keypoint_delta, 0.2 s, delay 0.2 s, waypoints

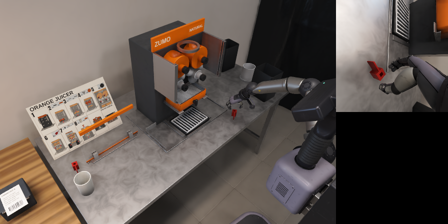R 406 988 1121, 27 92 29, -95 21 21, 46, tips 13 10 104, 20 69 105, 6 69 105, -9 33 56. Base. Camera 1775, 0 68 74, 100 0 0

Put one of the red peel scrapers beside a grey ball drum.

R500535500503498500494500500t499500500i500500500m500500500r500500500 B500500500
